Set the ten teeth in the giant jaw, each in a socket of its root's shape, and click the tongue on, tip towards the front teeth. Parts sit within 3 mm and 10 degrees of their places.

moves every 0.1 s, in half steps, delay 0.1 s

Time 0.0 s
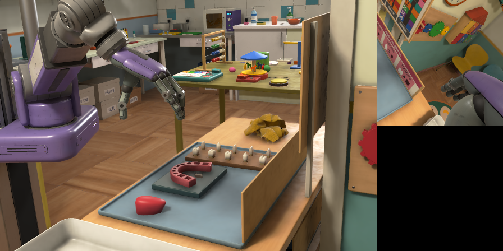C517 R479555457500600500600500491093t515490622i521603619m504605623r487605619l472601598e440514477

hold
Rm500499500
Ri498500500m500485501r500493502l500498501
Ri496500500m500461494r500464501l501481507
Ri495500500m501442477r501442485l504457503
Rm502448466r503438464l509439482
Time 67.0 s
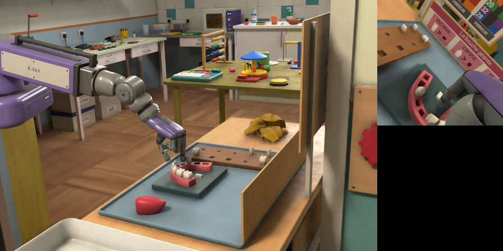C517 R485613547500600500596500471011t515527622i515573623m506534581r491530574l482531566e433559561

R589480552500508500500t500505499i500492499l500501504
R598496557501510498500t500501500i500496500
R601500556501510498500t500502499i500497499
R600500558501508498500t500506498i501493499m500500498r500500497l500500499
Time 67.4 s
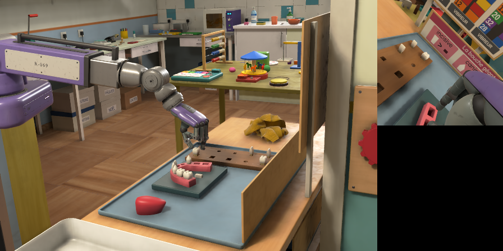C517 R506609559500600500594500465006t515530622i515566623m506536586r492531578l482532570e454556572

R601500559500508500500t501512496i502487497m500498496r500499496l501499496
R600502558500508500500t501512496i502487497m500498496r500499496l502499496
R600502558500508497500t499494502i499508501m500501502r500500502l500501502
R595502557500508497500t499492503i498512502r500501503
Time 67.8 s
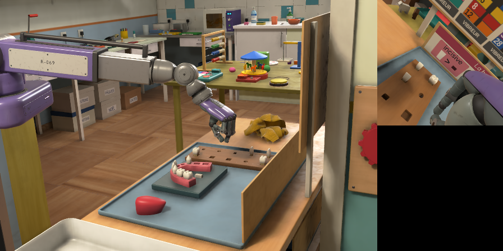C517 R527610571499600500591500459000t516540619i517555620m506535583r492530575l483531567e475556583

R591506553501508498500t499498501i499505501m500501502r500500501l500501502
R577512545501508498500t501509497i501492498m500498496r500499496l501499497
R548522529t501512496i502488498m500498496
R523522516t499493502i499505501m500501502r500501501l500501502
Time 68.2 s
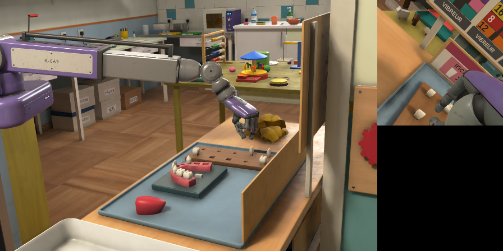C517 R543613581500600500589500455000t516541619i517557621m506534583r492530575l483531567e491559592

R507512503501502498500t499489503m500501503l500501502
Rt499489503m500501503
R497496497500500500500m500501502l500500502
Rm500501501
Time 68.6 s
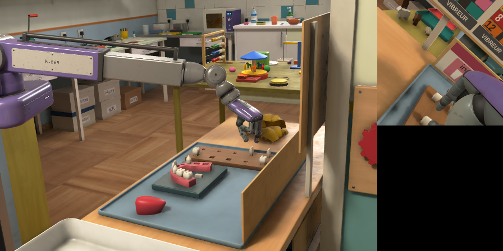C517 R544615581500600500589500454005t515530622i515566623m506536586r492532578l482532569e493561592

hold
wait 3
R497496497
hold
hold
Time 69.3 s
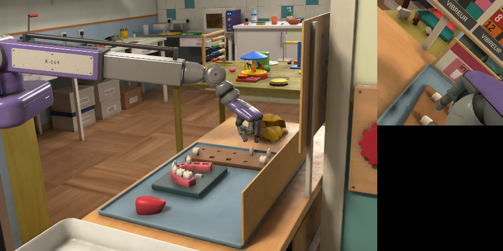C517 R544614581500600500589500454006t515530622i515566623m506537587r492532578l482532570e492561592

hold
R498518499
R498536499t500502500i500498500
R498540499t500505500i501495499
R498532499
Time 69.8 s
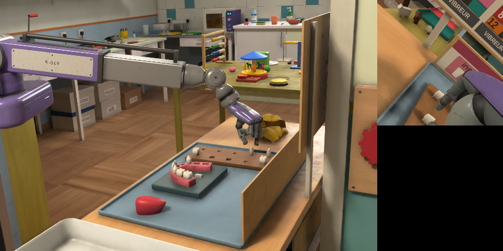C517 R544619581500600500589500454005t515530622i515565623m506537587r492532578l482532570e493566592

R498520499t500504500
R497510500t500504500i499502500
Ri499504501
Rt500503500
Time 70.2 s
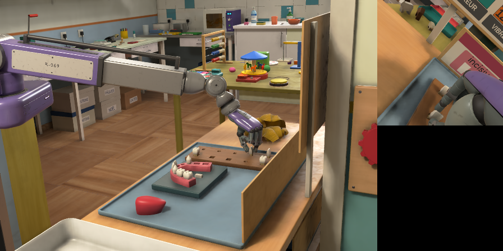C517 R544623581500600500589500454000t515536622i516562622m506537587r492532578l482532570e493568592

Rt500503500
Ri500498500
Ri501496499
Ri501495499
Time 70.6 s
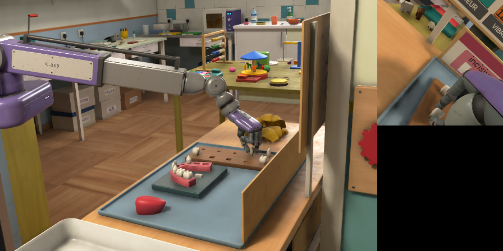C517 R544623581500600500589500454000t515538622i515564622m506537587r492532578l482532570e493568592

Rt500499500i500499500
Rt501505498i500498500m500499499r500499499
Rt502511495i501493498m500498496r500499496l501500497
Rt502515494i502487497l501499496
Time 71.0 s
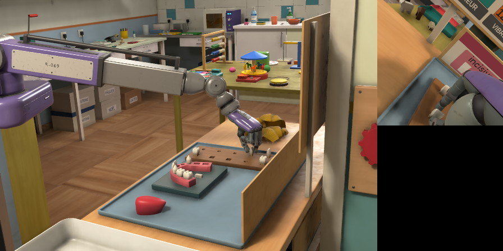C517 R544623581500600500589500454000t515539622i516562622m506536586r492531578l482532570e493568592

Rt501513495m500498496r500499496l502499496
Rm500498496r500499496l501499496
Rt501514495i502486496m500498496r500499496l501500496
Rm500498496r500499496l501499496
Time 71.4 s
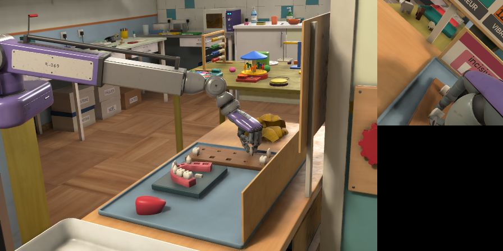C517 R544623581500600500589500454000t516539621i516561622m506535583r492530573l483531564e493568592

R498496499m500499496r500499496l501500496
R498484499t501515494m500499496r500499496l501500496
R497468497m501499496r500499496
R491444495500504500500m501499496r500499496l500500498
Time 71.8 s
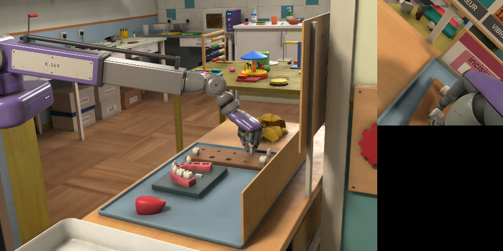C517 R544622581500600500589500454000t515540622i516561622m506534579r492529569l484531559e493566592

R480424489500506500500m500499496r500500496l500500498
R455428476500508500500m500499496
R429446463500508500500m500499496r500500497
R411470454500510500500m500499496r499500497
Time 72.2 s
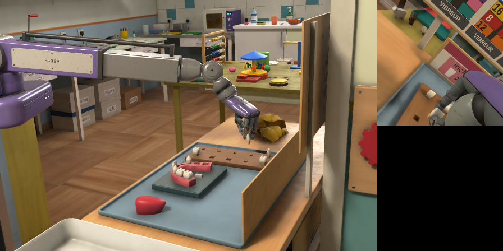C517 R538609578500600500587500450000t515540622i516561622m507533575r492529565l484531557e485555589

R407486450500510500500
R404496447500508500500m500500497
R401498448500508500500
R402498449500510500500
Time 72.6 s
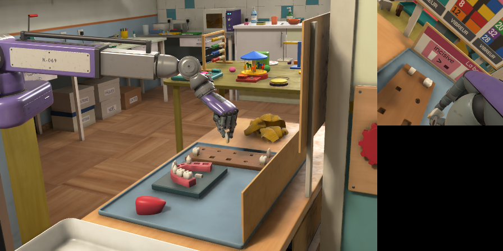C517 R519606568500600500584500445000t515540622i516561622m507532571r492528564l483531556e466553582

R402498449499510502500
R404498450499510502500
R405498449499508502500
R411508454500508500500
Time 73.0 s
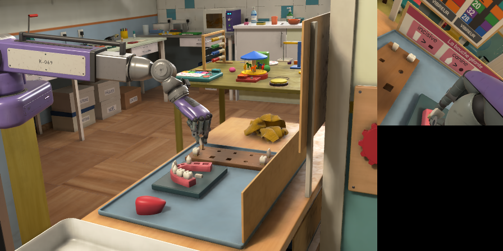C517 R499606557501600500580499439000t515540622i516561622m507533571r492528564l483531556e448553576

R420520458502508501500
R447532473500506503500
R479536488
R497526497
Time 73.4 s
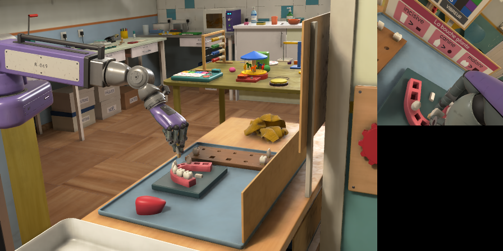C517 R485611550500600500577500436000t515540622i516561622m507533571r492528564l483531556e438557572

R500510500
hold
hold
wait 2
R500500500
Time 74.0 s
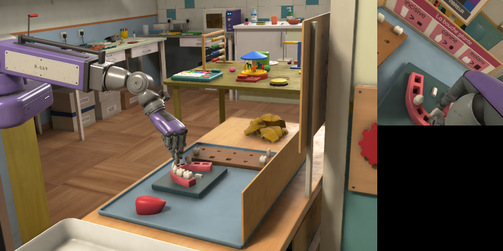C517 R485613550499600500577500436000t515540622i516561622m507533571r492528564l483531556e438558573

hold
R500500500
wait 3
R499504502
R499508502
R499508502
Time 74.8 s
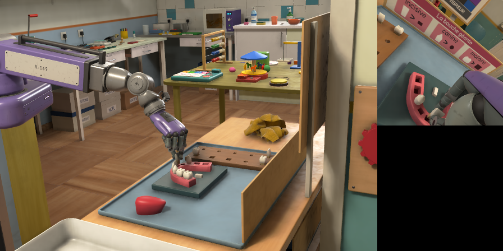C517 R485614551499600500577501436000t515540622i516561622m507533571r492528564l483531556e438559573

R498506499
R498506499
R498508499
R500508500
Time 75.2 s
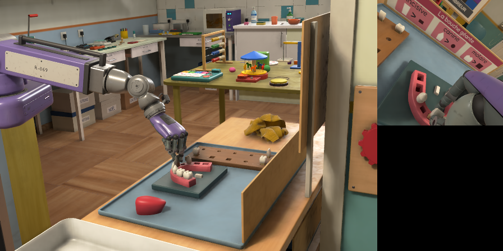C517 R485616551499600500577501436000t515540622i516561622m507533571r492528564l483531556e438561573

R500506500
R500506500
R498506499
hold
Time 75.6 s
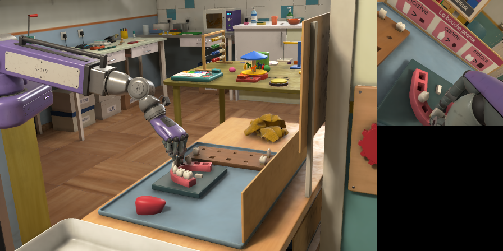C517 R485617551499600500577500436000t515540622i516561622m507533571r492528564l483531556e438562573

hold
hold
R499502502t500508497i501491498r500500499
Rt500501500i500499500r500500499
Rt500499500i500501500r499500500l499500500
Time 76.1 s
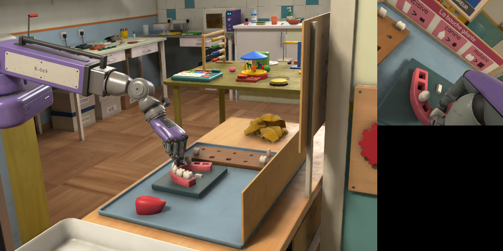C517 R485618551499600500577500436000t515540622i516562622m507533570r492528564l483531556e438562573

R498500499r499500500l499500500
Rt501500499i500501500r500500499l501500500
Rt501499500r501500500l501500500
Rt500496500i499504501
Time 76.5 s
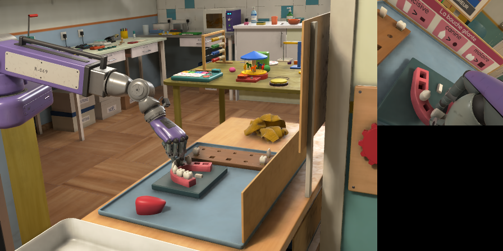C517 R485618551499600500577500436000t515538622i516563622m507533570r492528565l483531556e438562573

Rt500488500i499509501m500502505r500501505l500500506
Rt500489500i500507500m500502507
R500488500i500504500m500500510r499501504l500501510
R500472500t500497500i500499500m500501509r499502506l500501505
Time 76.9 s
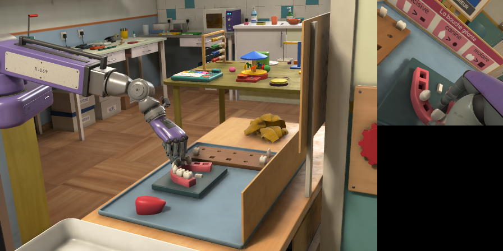C517 R485618551499600500577500436007t515529622i515570623m507534574r492529569l483530560e438562573

R516460505500498500500m500502505l500500506
R541454513498494499500t500501500i499500500m499503506r500502506l500502507
R569464523500492500500t500503500i500498500r500501504
R590480529501492498500t500501500i500497500
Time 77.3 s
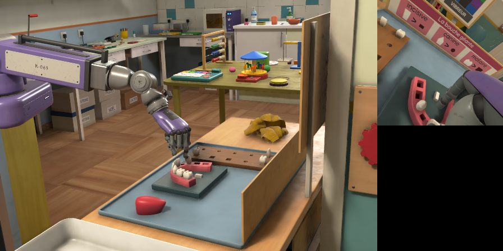C517 R491610553500600499578500438011t515527622i515570623m506536584r491531577l482531568e445556574

R599496534501492498500t500505499i501492499m500500501r500499499l500500501
R603500535501492498500t500501500i500497500m500500501r500499500l500500501
R603500535500490500500t500503499i500496499r500500499
R602500534498490499500t501507498i501493499m500499497r500499497l501500498
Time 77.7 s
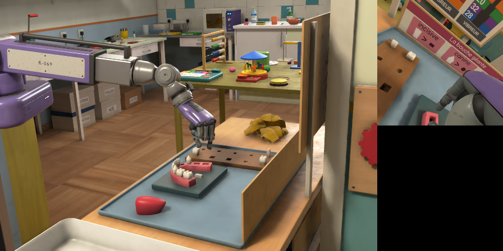C517 R509609559499600500581500442005t515530621i515564622m506536586r491531578l482532570e460556577

R600502535500492497500t500501500i500499500m501500500r500500499l500500501
R600502535501492498500t500505499i500496499m500499498r500499498l501500499
R602500534501492498500t499495502i499506501m500501502r500500501l500501502
R599500534501490498500
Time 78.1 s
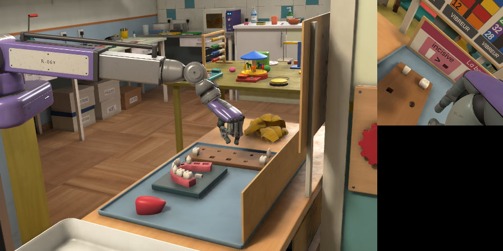C517 R530610566499600500585500447000t516534621i516561622m507536585r491531577l482532569e480557581

R596502534501490498500
R590506529500492497500
R569514523500494497500
R543522514
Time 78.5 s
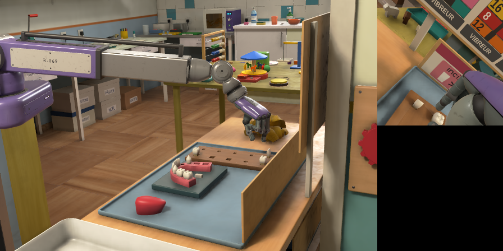C517 R553611573500600500588500453006t515529622i515566623m506537587r491531578l482533570e503559586

R519520505500498500500
hold
hold
hold
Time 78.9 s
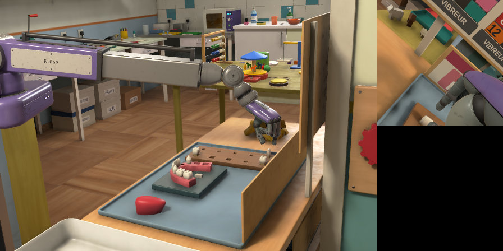C517 R557615575499600500589500454007t515529622i515566623m506537587r491531578l482533570e506561587

hold
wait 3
R497496497
hold
hold
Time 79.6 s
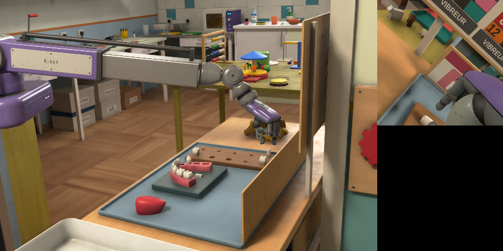C517 R557615574500600500589500454007t515529622i515566623m506537587r491531578l482533570e505561586

hold
R497518500
R497534500t500503500i500498500
R500538500t501506500i501495499
R498530499
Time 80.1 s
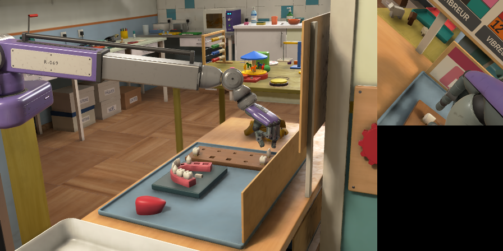C517 R556618575500600500589500454006t515530622i515565623m506537587r491531578l482533570e505564586

R497520500t500506500
R497510500t500504500i500502501
R498502499t499504500i499504501
hold
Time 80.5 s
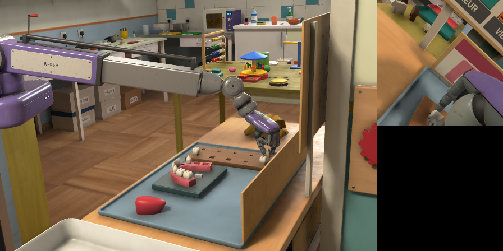C517 R556623575500600500589500454000t515537622i516563622m506537587r491531578l482533570e505569586

R498498499i500498500
Ri501496499
Ri501495499
Rt500502499i500499500
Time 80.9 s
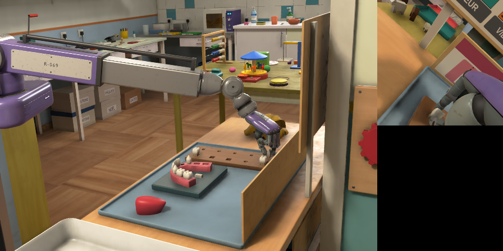C517 R557624575500600500589500454000t515538623i516563622m506537587r491531578l482533570e505569586

Rt501509496i500495499m500499498r500500498l501500499
Rt502514494i501490498m500498496r500499496l501499496
Rt502515493i502485496m500498496l502499496
Rt501514494m500498496r500499496l502499496
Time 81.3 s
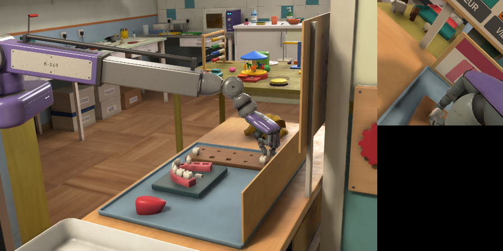C517 R556624575500600500589500454000t515540621i516562622m506536585r492531576l482532568e505569586

Ri502485496m500498496r500499496l502500496
Rm500498496r500499496l501499496
R498494499m501498496r500499496l501499496
R498480499t502515494i502487496m501499496r500499496l500499496
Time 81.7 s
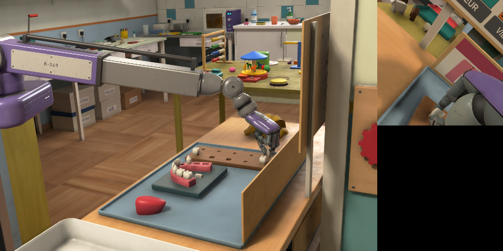C517 R557623575500600500589500454000t515539622i516560622m506534582r492529572l484531563e505569586

R496460499501504498500m501499496r500499496
R485436496501510498500t502516494m500499496r500499496l500500497
R469420490500518500500m500499496r500499496
R441432480500522500500m500499496r500500496l501501498
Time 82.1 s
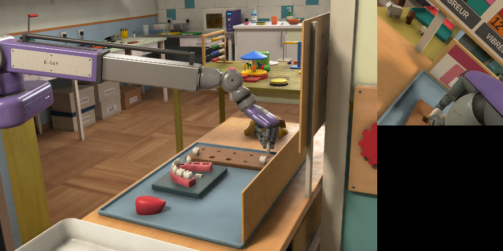C517 R555614574500600500587500450000t515540622i516561622m507534578r492528568l483530559e503559587

R412456472500524500500
R396478467499524502500t501514494m500499496
R390492464499524502500
R391498463500526500500i502485496m500499496r500501497
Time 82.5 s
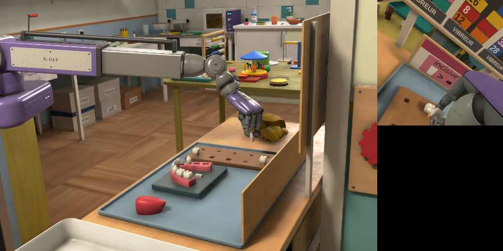C517 R537606569500600500577500436000t515540622i516561622m507533574r492528565l484531557e486553586

R390500464500526500500m500499496
R390498464499524502500
R390498464500524503500
R388498463500526503500
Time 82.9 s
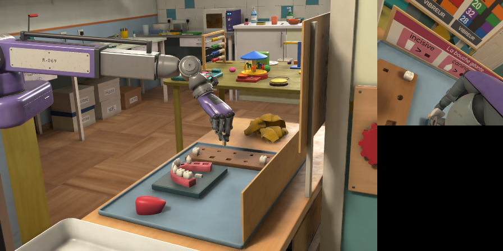C517 R515606562501600500565499424000t515540622i516561622m507532571r492529564l484531556e467553584

R391500466499526502500
R398510466499524502500
R412522472500520500500
R445534481502514501500
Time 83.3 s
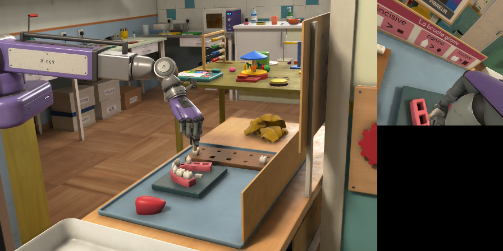C517 R494607555501600500550500414000t515540622i516561622m507532570r492529564l484531556e450554581

R478538492
R497526497499502502500
hold
hold
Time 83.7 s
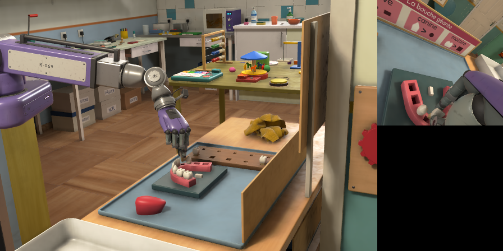C517 R489613553500600500546500411000t515540622i516561622m507532570r492529564l484531556e448559581

hold
R498500499
R500504500
R499508502
R499508502
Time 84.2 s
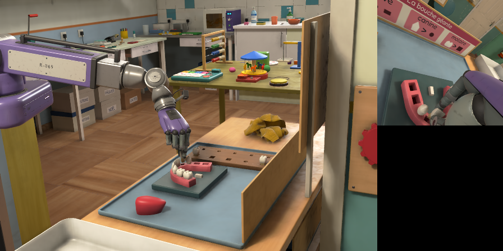C517 R489614554500600500546500411000t515540622i516561622m507532570r492529564l484531556e449560581

R498508499
R498508499
R498508499
R500508500
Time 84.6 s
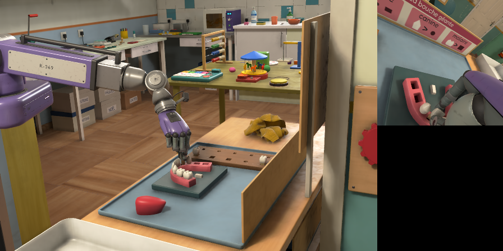C517 R489616554500600500546500411000t515540622i516561622m507532570r492529564l484531556e449561581

R500506500
R500506500
R498504499
R498502499
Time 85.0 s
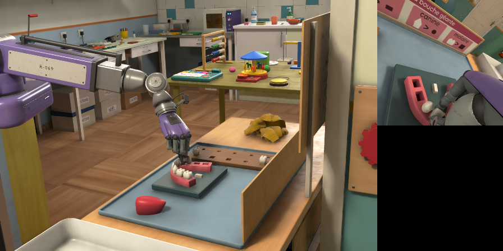C517 R489618554500600500546500411000t515540622i516561622m507532570r492529564l484531556e449562581

hold
hold
R500500500t502511496i502489497
R500502500t501504499i501496499r500500499
